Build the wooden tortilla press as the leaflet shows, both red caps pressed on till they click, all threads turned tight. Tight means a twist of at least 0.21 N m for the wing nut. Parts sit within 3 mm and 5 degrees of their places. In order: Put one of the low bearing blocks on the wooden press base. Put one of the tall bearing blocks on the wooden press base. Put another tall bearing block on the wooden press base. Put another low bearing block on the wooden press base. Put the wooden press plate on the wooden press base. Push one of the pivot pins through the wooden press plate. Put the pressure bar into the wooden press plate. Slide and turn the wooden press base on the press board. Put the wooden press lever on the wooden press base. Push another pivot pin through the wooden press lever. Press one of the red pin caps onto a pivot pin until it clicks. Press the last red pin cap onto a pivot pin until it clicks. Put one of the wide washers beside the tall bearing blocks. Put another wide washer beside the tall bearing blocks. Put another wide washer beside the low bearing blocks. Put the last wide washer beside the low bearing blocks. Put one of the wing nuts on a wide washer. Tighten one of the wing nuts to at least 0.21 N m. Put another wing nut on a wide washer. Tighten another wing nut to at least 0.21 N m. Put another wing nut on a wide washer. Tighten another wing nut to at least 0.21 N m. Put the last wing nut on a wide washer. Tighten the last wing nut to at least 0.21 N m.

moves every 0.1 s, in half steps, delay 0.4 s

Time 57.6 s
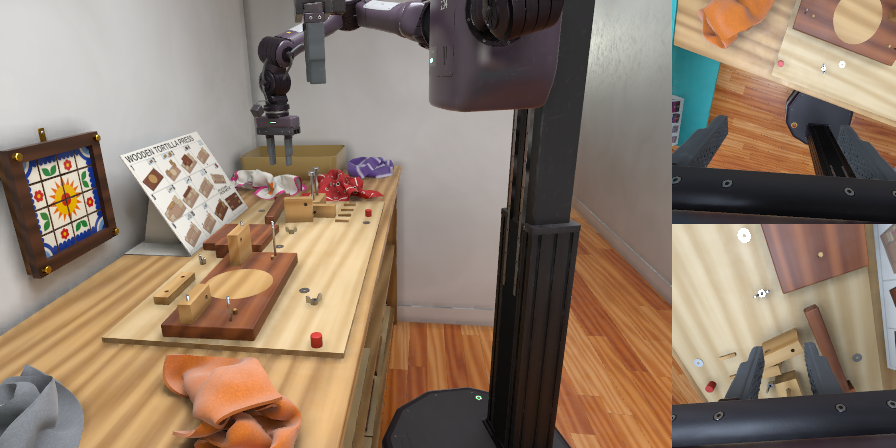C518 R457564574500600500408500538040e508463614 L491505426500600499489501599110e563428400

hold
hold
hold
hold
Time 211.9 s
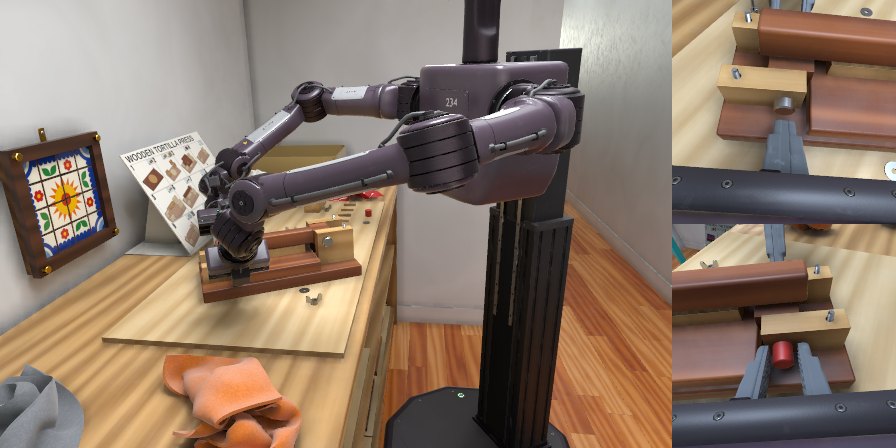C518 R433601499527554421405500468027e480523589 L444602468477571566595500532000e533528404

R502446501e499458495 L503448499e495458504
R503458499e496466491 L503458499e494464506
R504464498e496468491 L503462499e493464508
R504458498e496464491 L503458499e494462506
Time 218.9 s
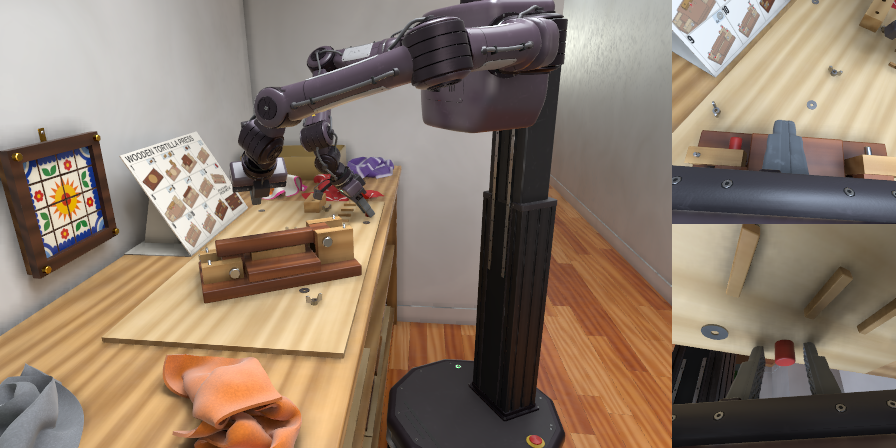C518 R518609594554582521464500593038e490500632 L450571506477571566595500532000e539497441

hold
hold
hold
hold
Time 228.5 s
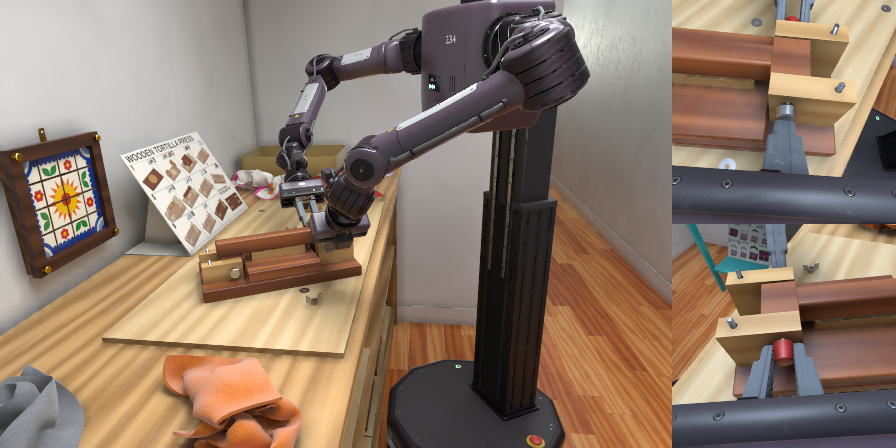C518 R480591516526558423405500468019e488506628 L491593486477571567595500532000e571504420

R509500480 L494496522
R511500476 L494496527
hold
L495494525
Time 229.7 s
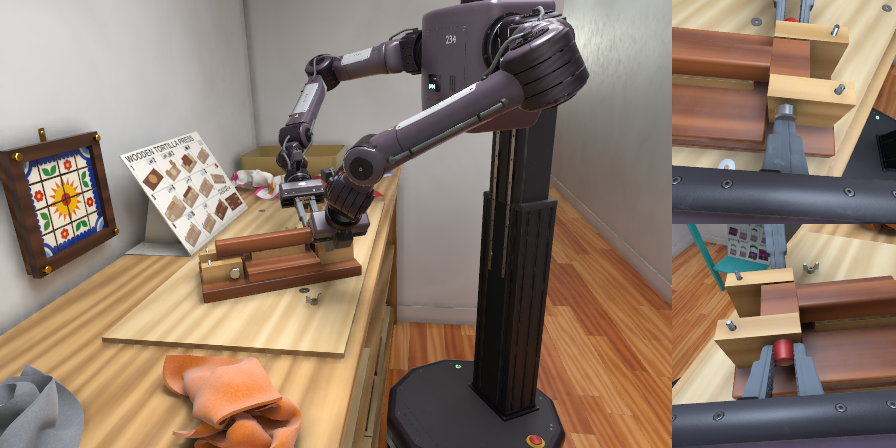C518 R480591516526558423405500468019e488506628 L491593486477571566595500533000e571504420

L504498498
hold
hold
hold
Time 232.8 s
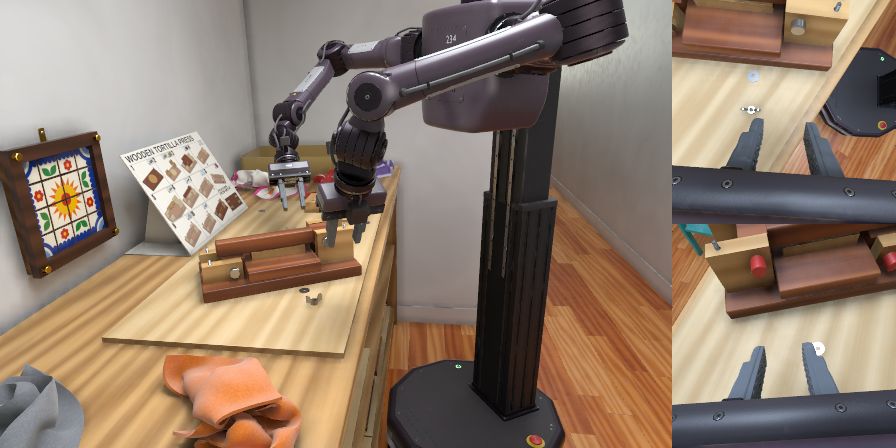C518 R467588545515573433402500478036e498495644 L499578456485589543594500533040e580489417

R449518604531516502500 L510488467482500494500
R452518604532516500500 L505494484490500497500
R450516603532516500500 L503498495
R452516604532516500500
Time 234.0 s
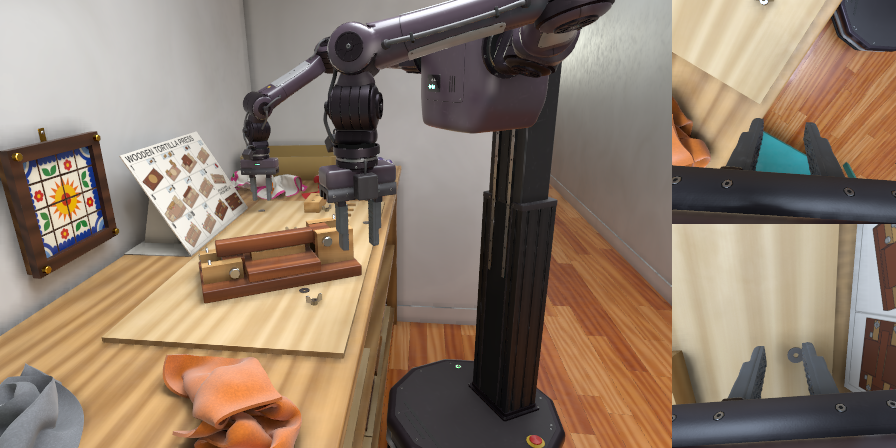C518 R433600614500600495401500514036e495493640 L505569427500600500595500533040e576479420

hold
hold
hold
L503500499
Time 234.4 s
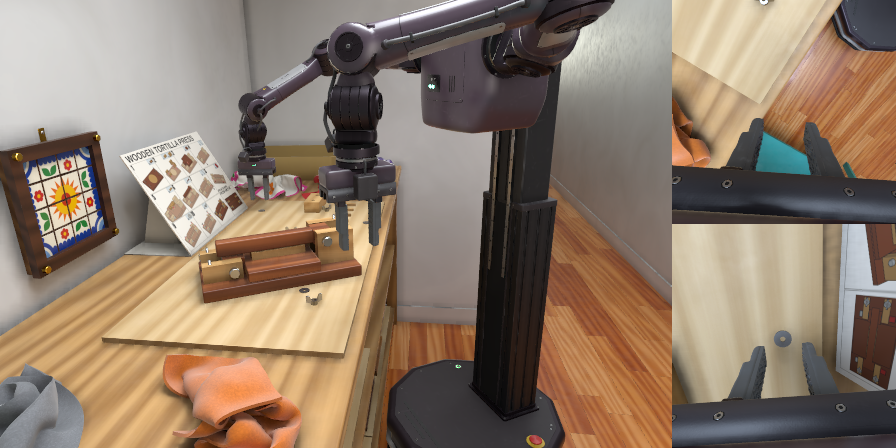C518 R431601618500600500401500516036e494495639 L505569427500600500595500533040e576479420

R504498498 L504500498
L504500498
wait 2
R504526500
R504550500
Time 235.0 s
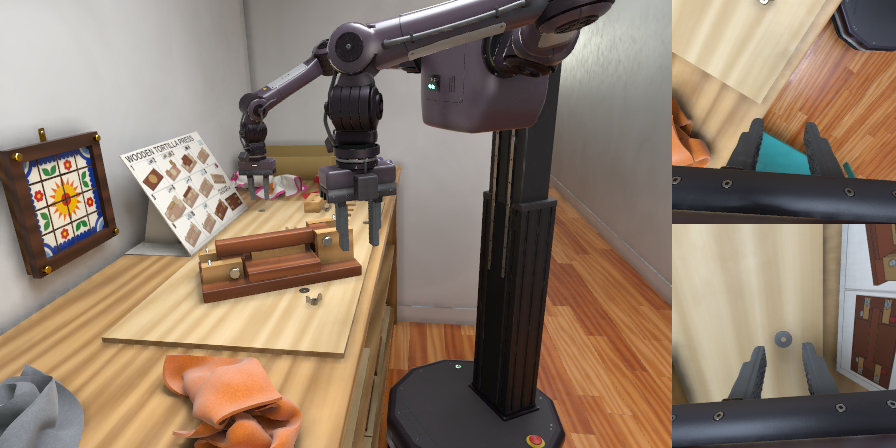C518 R431601618500600500401500516036e494494639 L505569427500600500595500533040e576479420

R503548499
R501530498
hold
R504500500
R502500501502500501464
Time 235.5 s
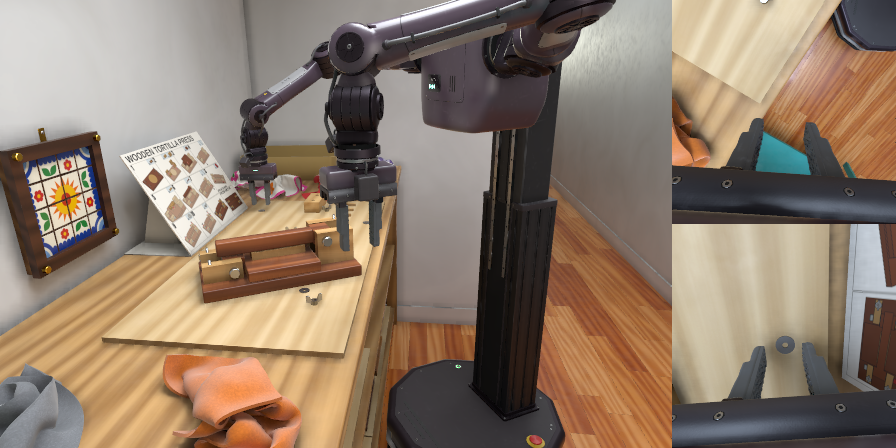C518 R432607618500600500401500516036e493497637 L506570427500600500595500533040e577479420

R502500501
hold
hold
hold
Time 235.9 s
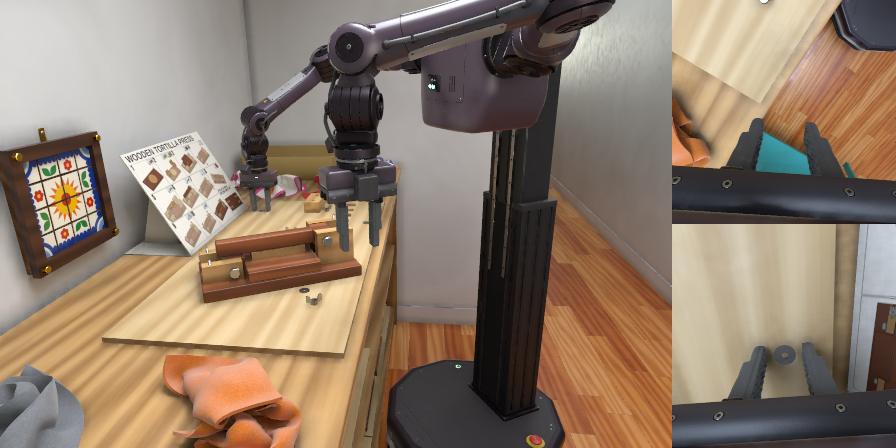C518 R432611617500600500401500516035e492499636 L506570427500600500595500533040e577479420

hold
hold
hold
R502480501
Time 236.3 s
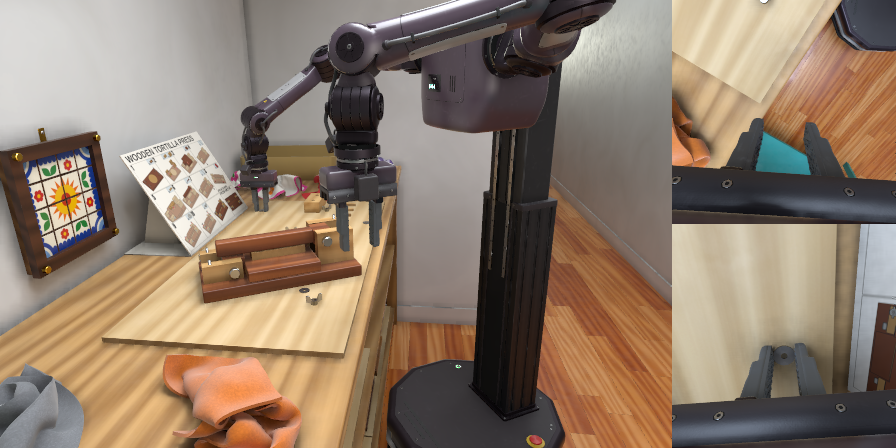C518 R432611617500600501401500516020e492499636 L506570427500600500595500533040e576479420

R504458498
R509434489500502500500
R518420476498506499500
R532420449498514499500
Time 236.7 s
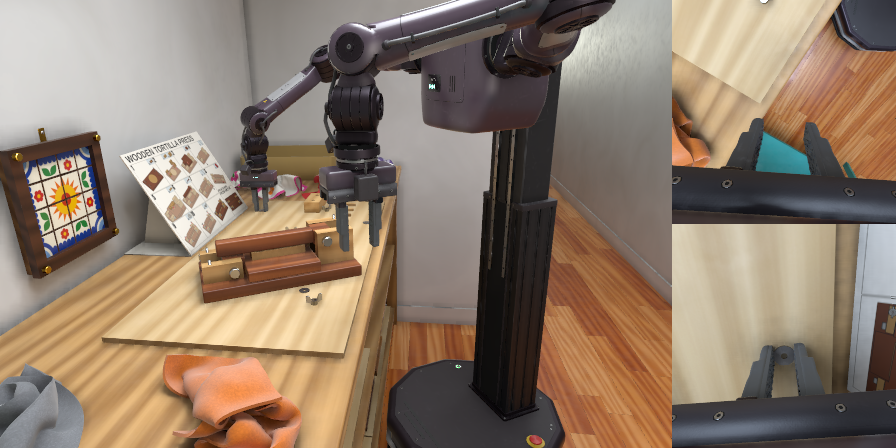C518 R432610617500600501401500516020e492499636 L506570427500600500595500533040e576479420

R545430427501518498500
R548434417501520498500
R549436415500522500500
R550444413500524500500
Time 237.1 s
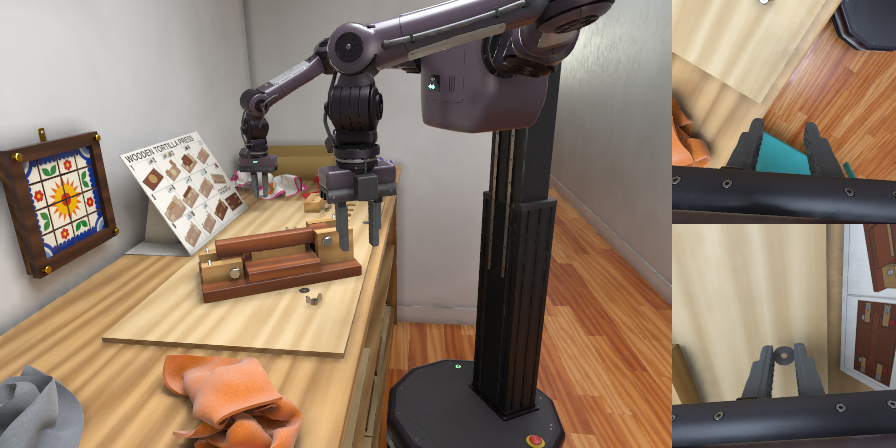C518 R434596613499600500402500520020e495493641 L505569427500600500595500533040e577479420

R554454411500524500500e483478474
R556466407500524500500e477470464
R555478405498524499500e473474454
R557490401499524497500e468476443
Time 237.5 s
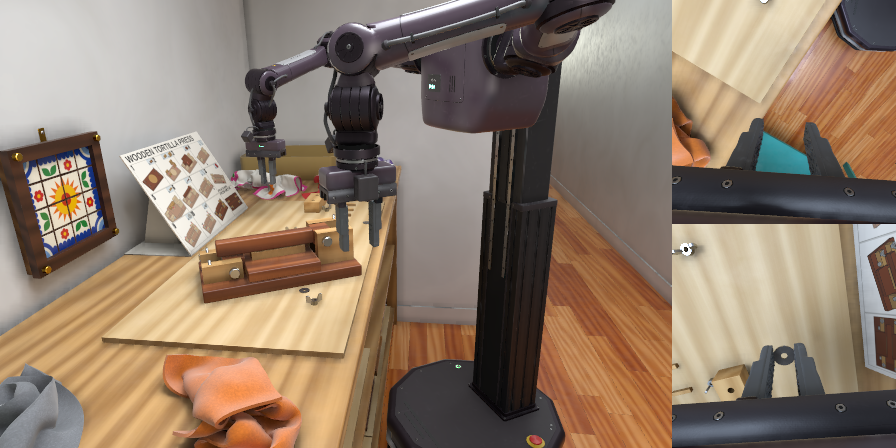C518 R444582595499600500406499535020e497489643 L505570427500600500595500533040e576479420

R558498400498526499500e466484432
R560500401500528500500e467492430
R560500401500526500500e468494419
R560500401500526500500e473484415
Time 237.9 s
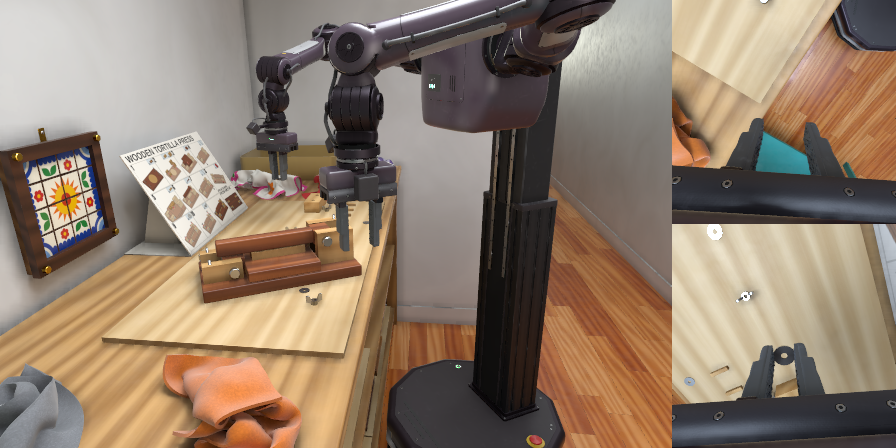C518 R456576575500600500414500552020e493484636 L506570427500600500595500533040e576479420

R560498401498526499500e478488411
R558498400497526501500e481500408
R560500401500528500500e487498402
R559498402500528500500e496490394
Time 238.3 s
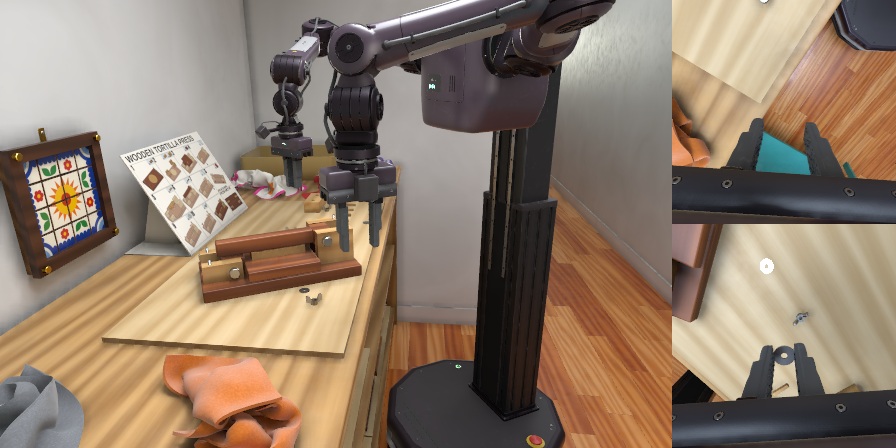C518 R467576555500600501425499566020e486481621 L506570427500600500595500533040e576479420

R557498401500526500500e503498395
R558498400497526501500e509510397
R559500402497526501500e520498398
R553498413498524499500e526492407
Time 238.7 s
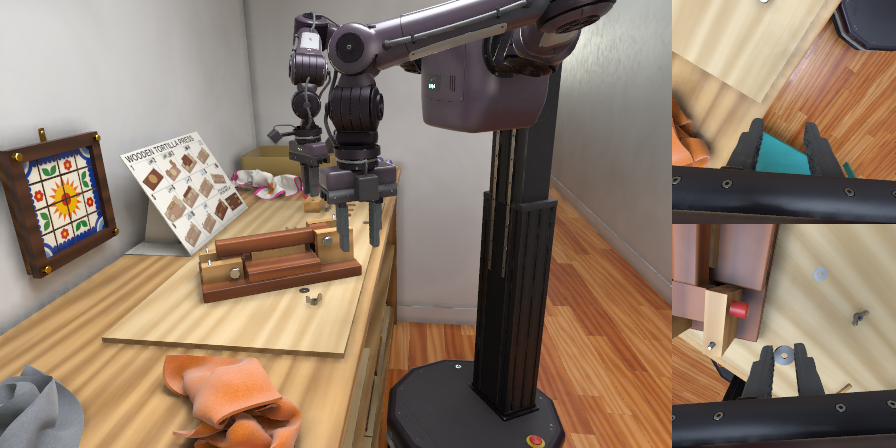C518 R481576530500600501442499581020e482479601 L506570427500600500595500533040e576479420

R545498427500520500500
R532498449499514502500
R520498470497508501500
R509498489498504499500
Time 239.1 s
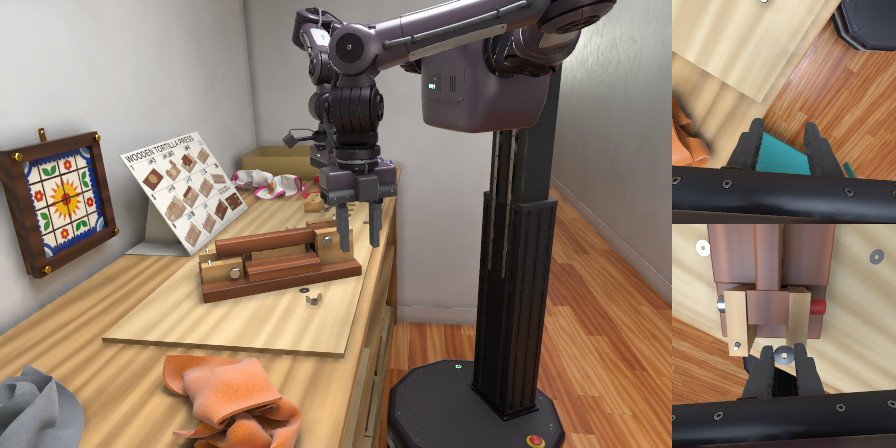C518 R493576508500600501459500591020e484478578 L506570426500600500595500533040e576479420

hold
hold
hold
hold
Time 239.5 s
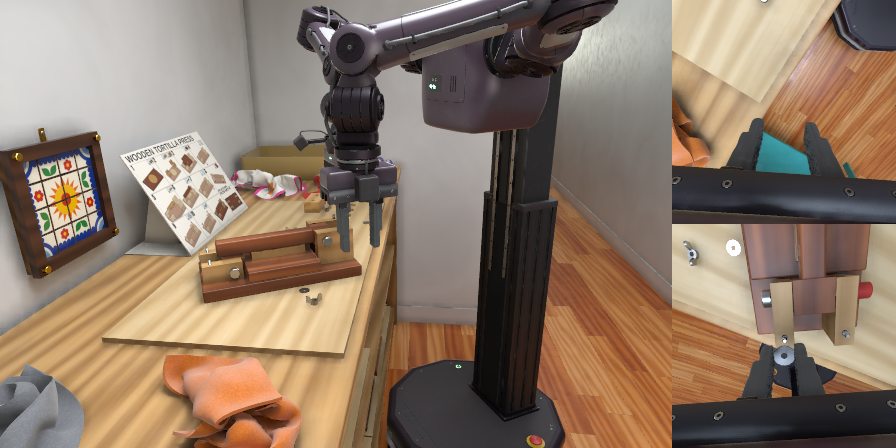C518 R499576497500600500467500594020e488479566 L506570426500600500595500533040e576479420

hold
R500500504
hold
R501498505
hold
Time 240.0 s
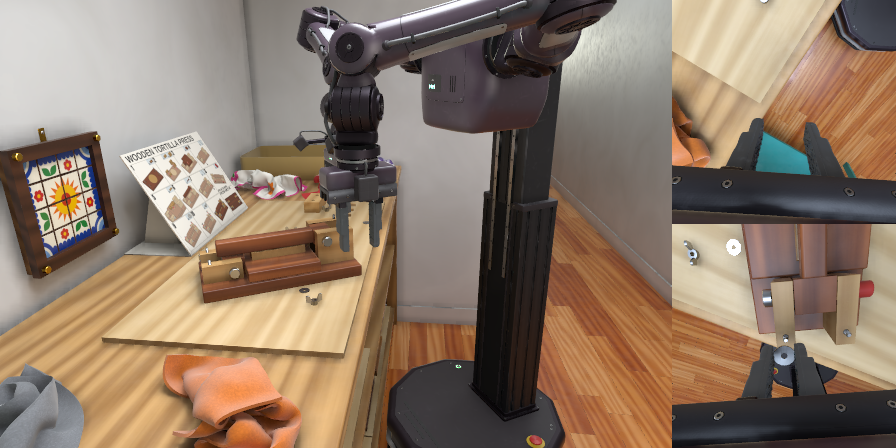C518 R499576497500600500468500595020e488479565 L506570427500600500595500533040e576479420

hold
hold
R498516503
R495530504
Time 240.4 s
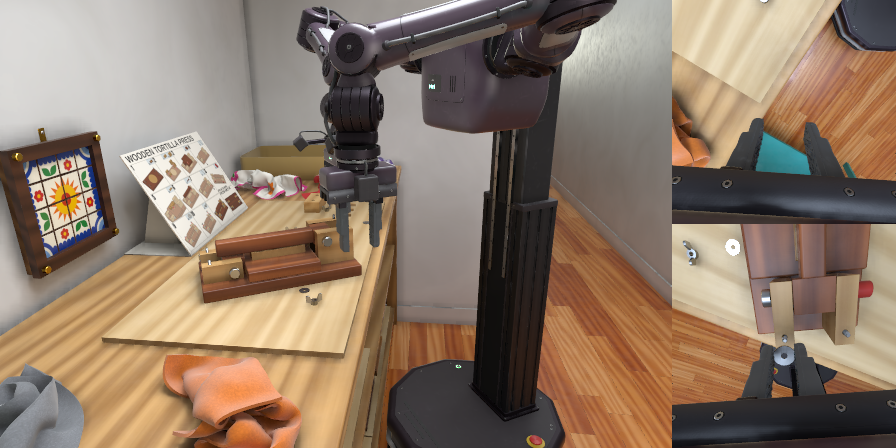C518 R499576497500600500468500595020e488479566 L506570427500600500595500533040e576479420

R498532503
R499526502
R501520503
R501512503
hold
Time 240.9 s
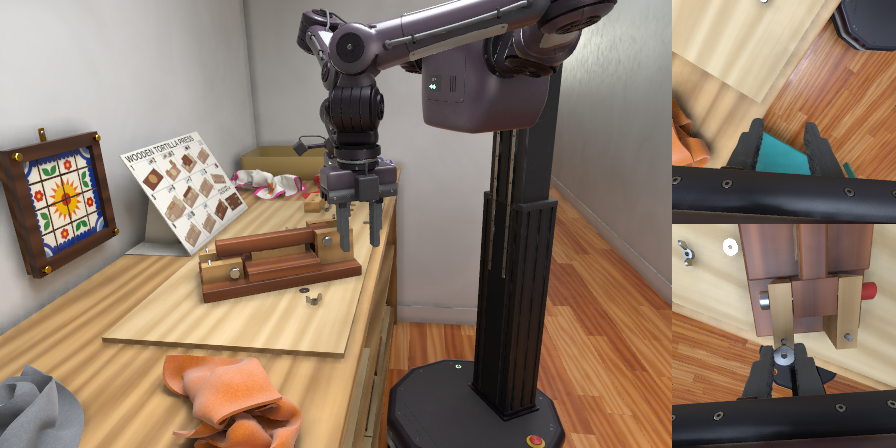C518 R499579497500600500468500595020e488481565 L506570427500600500595500533040e576479420

R502500504
hold
hold
R501504503
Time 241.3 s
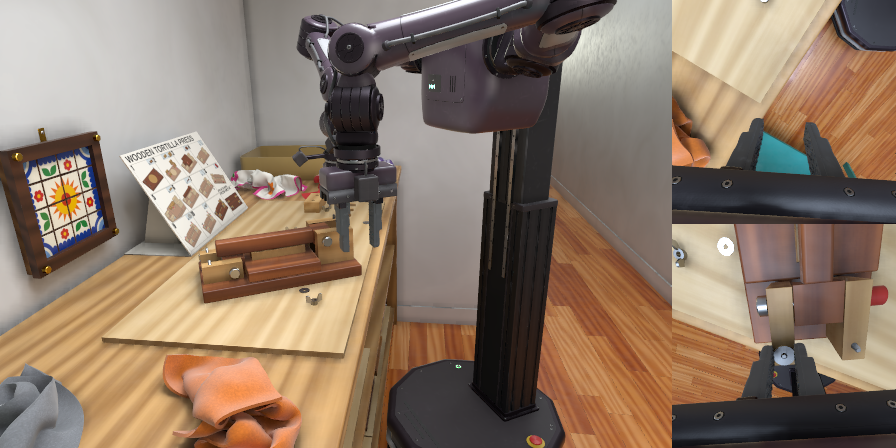C518 R498584497500600500468500595020e488484564 L506570427500600500595500533040e576479420

R501508503500500500519
R501506503
R501502503
hold
hold
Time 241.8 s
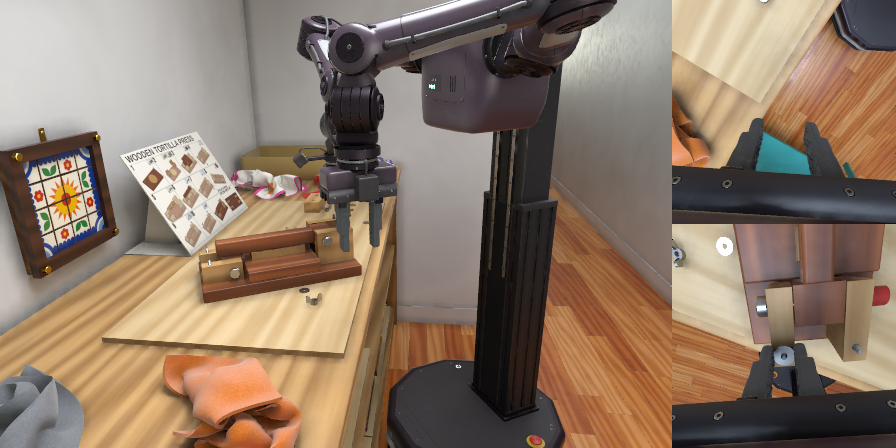C518 R499585497500600500468500595020e488484564 L506570427500600500595500533040e576479420

hold
hold
hold
hold
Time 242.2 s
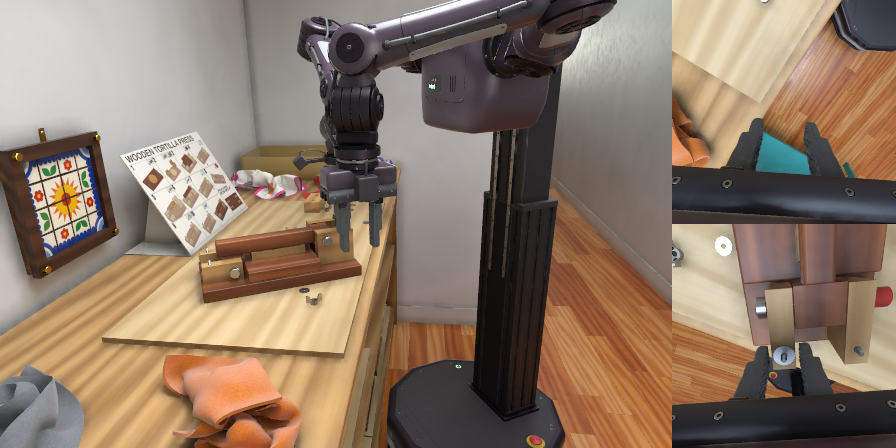C518 R498586497500600500468500595036e488485564 L506570427500600500595500533040e576479420

R502478504
R502456504
R501448503
R501454503
R502472504
hold
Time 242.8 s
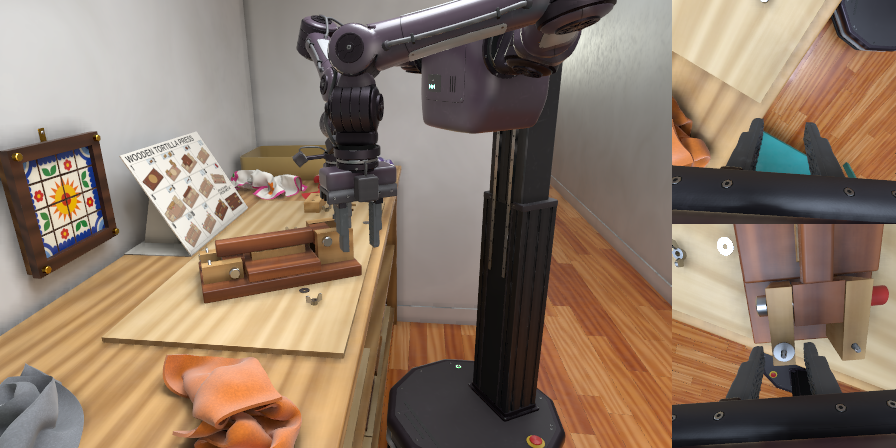C518 R499583497500600500468500595039e488484564 L506570427500600500595500533040e576479420

hold
hold
B500502496
B502507486
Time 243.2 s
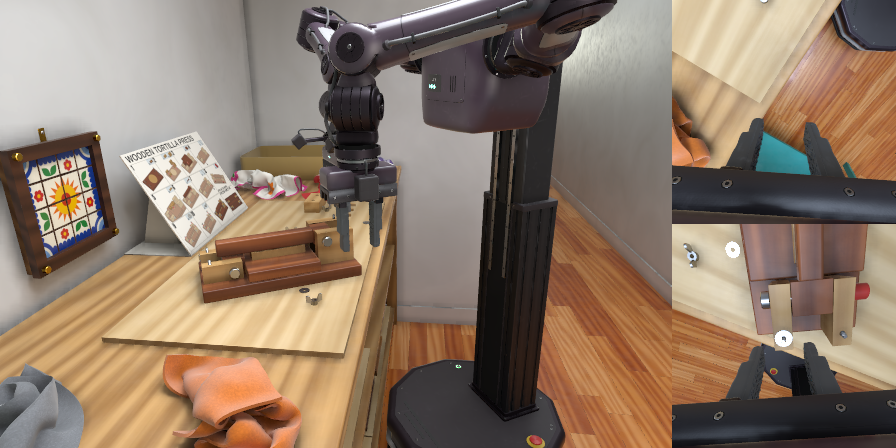C518 R499575498500600500468500595039e488479566 L506570427500600500595500533040e576479420

R502498501 B504514472
B506520458
B508526446
B510531437
B511534432
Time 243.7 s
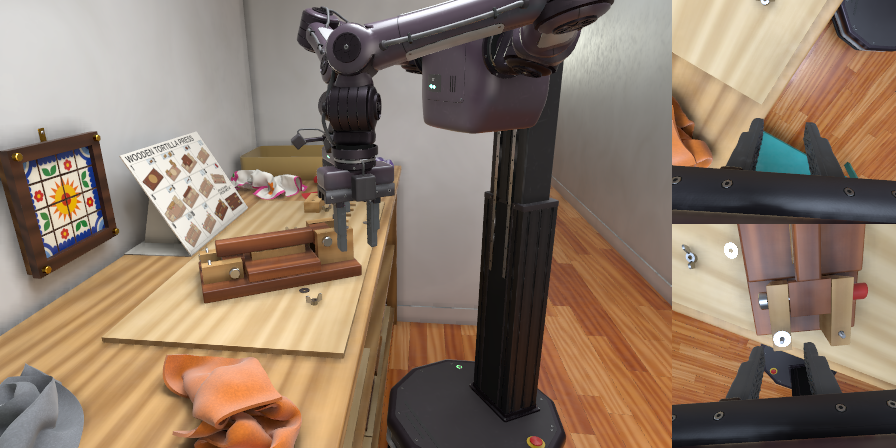C518 R498575498500600500469500595039e489479567 L504569427500600500595500531040e574479419

B511535429
B511535429
B511533432
B510529439
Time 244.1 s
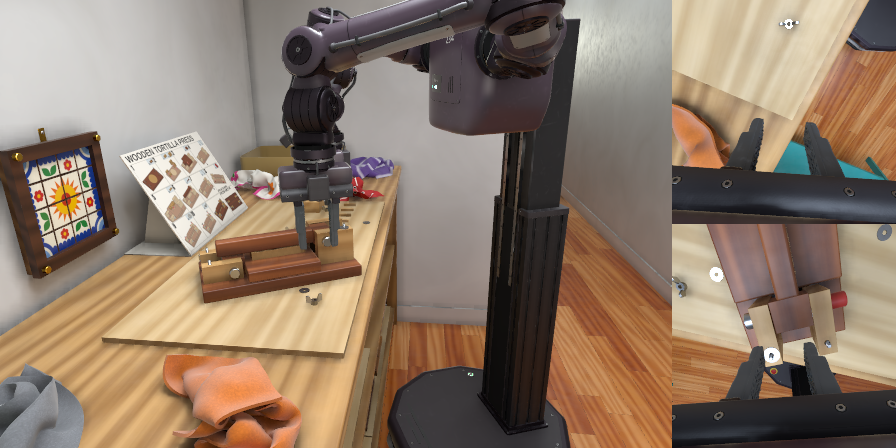C518 R491575502500600500485500599039e493479571 L486570431500600500599500516040e554479412

B508524449
B506519460
B503513474
B501506489
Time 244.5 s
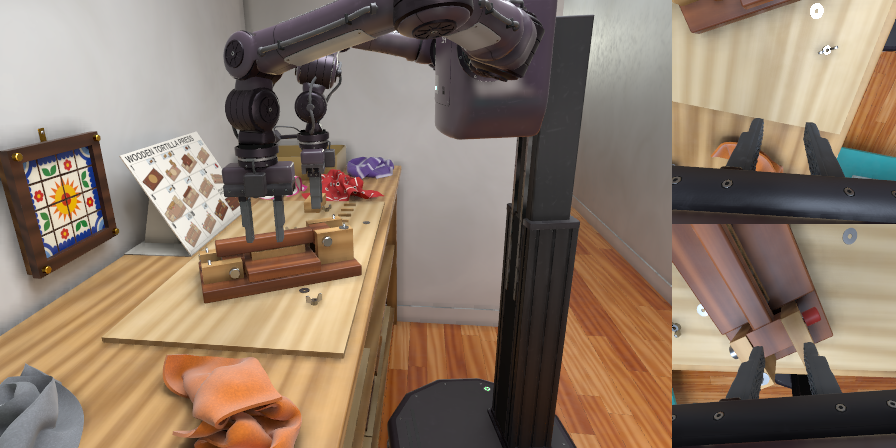C518 R483575508500600500506500600039e500479576 L463570440500600500600500494040e526479407

hold
hold
hold
hold
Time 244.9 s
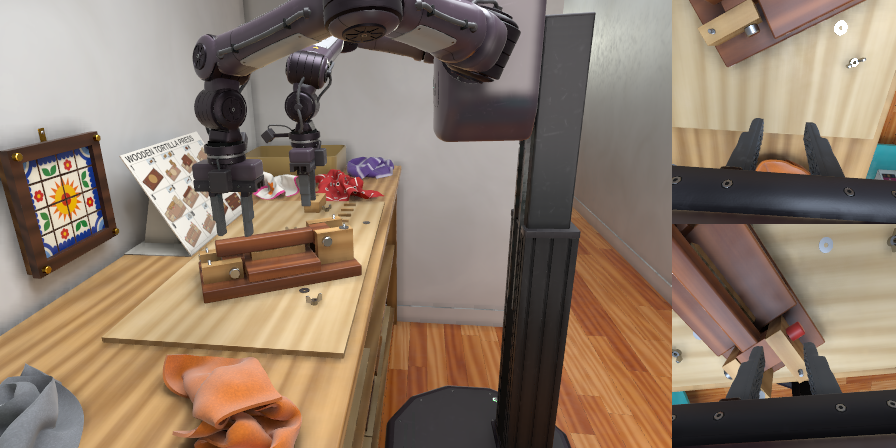C518 R479575513500600500518500598039e504479578 L451570448500600500598500482040e509479407

hold
hold
hold
hold
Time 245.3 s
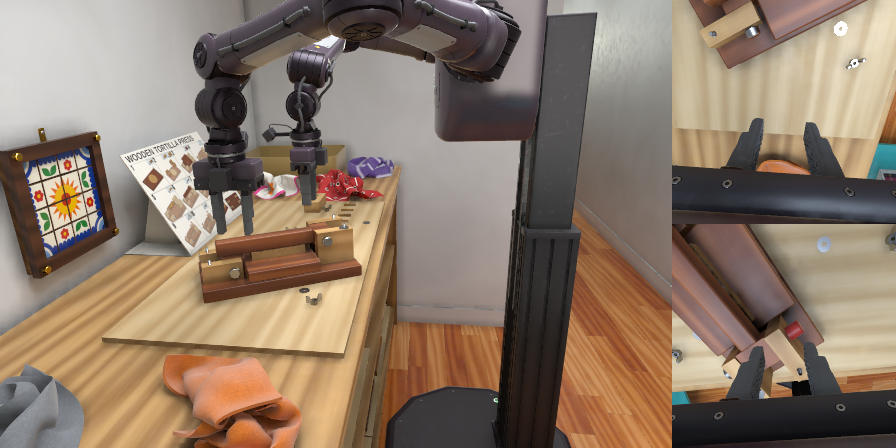C518 R480575513500600500519500598039e504479578 L451569448500600500598500481040e509479407

hold
R511506518500514500497
R520514537500532500500e504500530
R533522558500552500500e508500551
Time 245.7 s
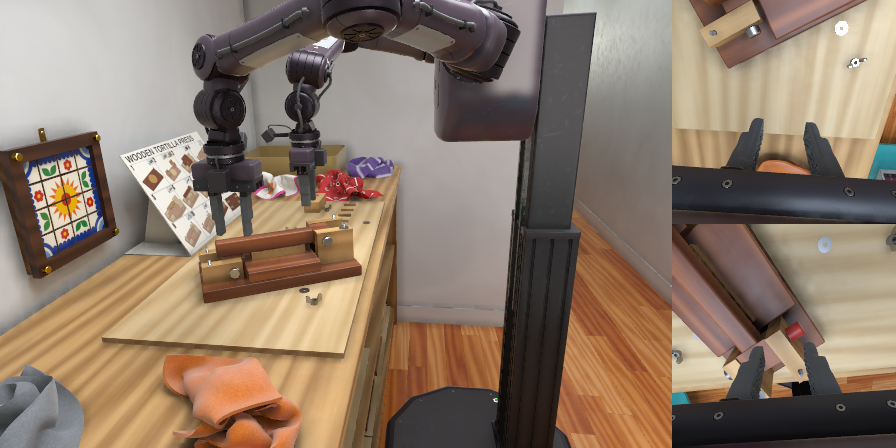C518 R479575513500600500519500598039e504479578 L451570448500600500598500482040e509479407

R543526573500564500500e511514569
R548530581500570500500e516526581
R545530582500572500500e521530579
R545530579500572500500e526530575
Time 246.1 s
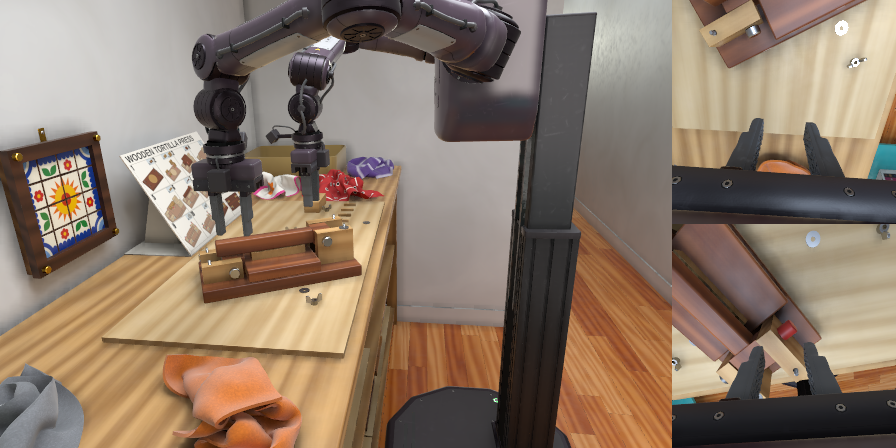C518 R481576515501600500526500597039e505480581 L451570448500600500598500482040e509479407

R545532579500572500500e531530574
R545532579500572500500e539530573
R546530580500572500500e543528569
R546530580500570500500e551528571
